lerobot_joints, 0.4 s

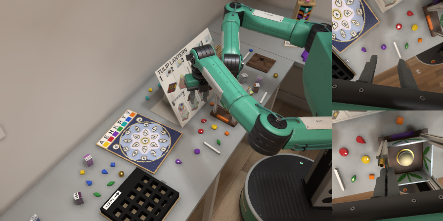R joints 89 35 -90 119 -91 90 121, 474 -100 128, -1 0 -100, -61 -79 1, 2. L joints 107 19 -95 87 -74 92 -9, 607 34 262, 0 1 -100, -97 -24 0, 40. Torso joints 583. Base. Camera 719 954 1176, 1 -68 -73, -100 -1 -1
{"right_j1.pos": 89.0, "right_j2.pos": 35.1, "right_j3.pos": -89.7, "right_j4.pos": 118.6, "right_j5.pos": -90.8, "right_j6.pos": 90.4, "right_j7.pos": 121.2, "right_grip.pos": 2, "left_j1.pos": 107.3, "left_j2.pos": 19.3, "left_j3.pos": -95.1, "left_j4.pos": 86.5, "left_j5.pos": -74.3, "left_j6.pos": 92.2, "left_j7.pos": -9.2, "left_grip.pos": 36, "t1.pos": 583.1, "forward.pos": 0.0, "left.pos": 0.0, "turn_left.pos": 0.0}

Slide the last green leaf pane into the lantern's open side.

{"right_j1.pos": 85.2, "right_j2.pos": 35.4, "right_j3.pos": -91.9, "right_j4.pos": 118.5, "right_j5.pos": -95.9, "right_j6.pos": 87.4, "right_j7.pos": 121.0, "right_grip.pos": 0, "left_j1.pos": 107.3, "left_j2.pos": 19.3, "left_j3.pos": -95.1, "left_j4.pos": 86.5, "left_j5.pos": -74.3, "left_j6.pos": 92.2, "left_j7.pos": -9.2, "left_grip.pos": 36, "t1.pos": 583.5, "forward.pos": -0.1, "left.pos": 0.0, "turn_left.pos": 0.0}
